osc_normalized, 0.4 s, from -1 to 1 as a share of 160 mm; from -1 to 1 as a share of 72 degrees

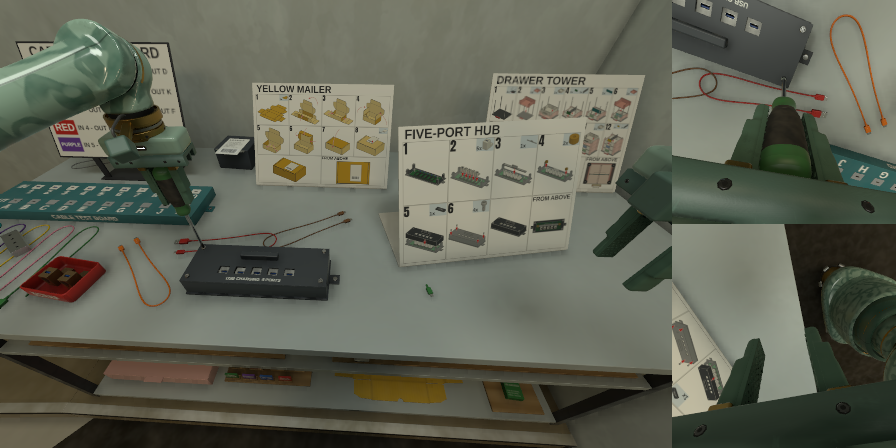R 376 -322 233, 0 0 -100, -100 0 0, 38. L 537 314 189, 1 1 -100, -12 99 1, 29. Base. Camera 174 4 466, 74 4 -68, 5 -100 0

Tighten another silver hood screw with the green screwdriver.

[0.002, 0.001, -0.001, 0.000, 0.000, 0.000, 0.30, 0.003, -0.059, 0.230, -0.004, 0.000, 0.159, 0.66, 0.002, 0.001, 0.000]
